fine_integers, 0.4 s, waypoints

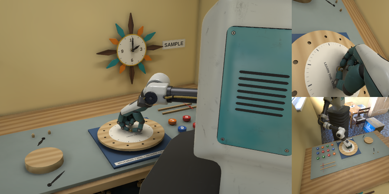R 422 -475 40, -1 -1 -100, 100 -4 -1, 6, tips 18 32 106, 18 62 108, 6 44 74, -10 41 64, -21 39 59. Base. Camera -18 464 590, 35 -86 -37, -93 -37 0
42199,-47486,3967,22623,21786,-233,607,1787,3187,10591,1775,6212,10826,637,4375,7361,-962,4097,6439,-2118,3870,5911,0,0,0

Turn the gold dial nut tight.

42367,-47447,3969,14676,27858,-187,607,1788,3180,10591,1756,6172,10817,637,4360,7452,-962,3997,6539,-2084,3875,5906,-18,1,-3
